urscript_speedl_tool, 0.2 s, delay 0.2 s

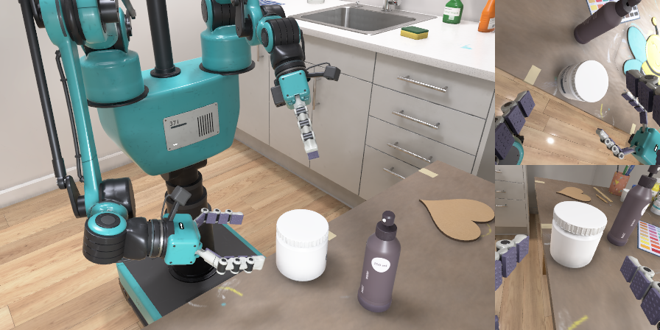R -8 512 596, 92 28 28, 29 0 -96, 116. L 116 411 721, 22 77 -60, -17 -58 -80, 116. Camera 608, -2 51 86, 100 3 0

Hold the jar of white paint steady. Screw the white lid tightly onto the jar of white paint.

halt
